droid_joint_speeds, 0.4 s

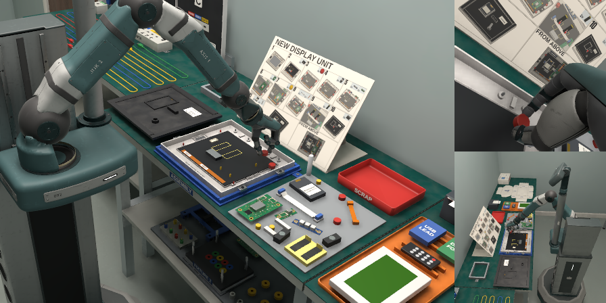R joints -77 38 104 0 -2, 183 586 58, 2 0 -100, 20 98 1, 7, tips 15 31 124, 15 62 126, 7 44 69. Torso joints 575. Base. Camera 1170 -359 900, -66 53 -53, 61 79 4

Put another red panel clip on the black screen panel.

[-0.49, -0.07, 0.12, -0.04, 0.01, 1.00, 0.000, 0.000, 0.000, 0.000, 0.000, 0.000, 0.000, 0.000, 0.000, 0.000, 0.000, 0.000, 0.000]
